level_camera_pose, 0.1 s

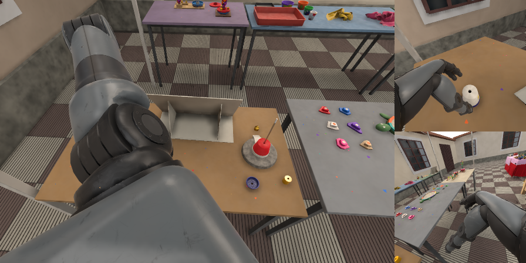R 503 404 -161, 7 67 74, 100 -6 -4, 96, tips 17 -13 122, 29 106 124, 6 107 125, -18 107 121. L -297 688 418, 9 91 41, 98 -1 -19, 76, tips 17 0 123, 28 -93 125, 6 -93 125, -13 -40 67. Base. Head 56 52. Camera 777, 0 79 62, 100 0 0
R626601210507567574600494496096t500500500i500500500m500500500r500500500 L426672354509591541598499481076t500500500i500500500m500500500r500500500 B500500500 E500500

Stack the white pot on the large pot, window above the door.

L426676356509591541598499480066t500494500i499505500m500505500
